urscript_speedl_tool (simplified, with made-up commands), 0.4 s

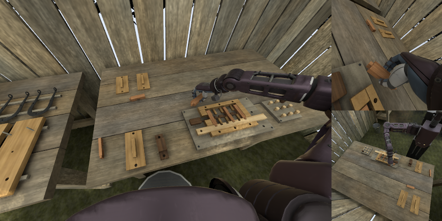R 169 437 385, -2 100 1, -67 -2 74, 24, tips 12 21 105, 20 58 105, 5 58 105, -8 35 48, -18 35 43. Base. Camera 536, 0 82 58, 100 0 0

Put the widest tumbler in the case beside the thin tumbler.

speedl(in_tool([-0.030, -0.088, -0.002, -0.01, 0.02, -0.70]), a=5)
rq_move(226)
set_thumb([0.000, 0.002, -0.002])
set_index([0.000, 0.000, 0.000])
set_middle([0.000, 0.000, 0.000])
set_ring([0.000, 0.000, 0.000])
set_little([-0.002, 0.005, -0.004])
set_base([0.000, 0.000, 0.000])
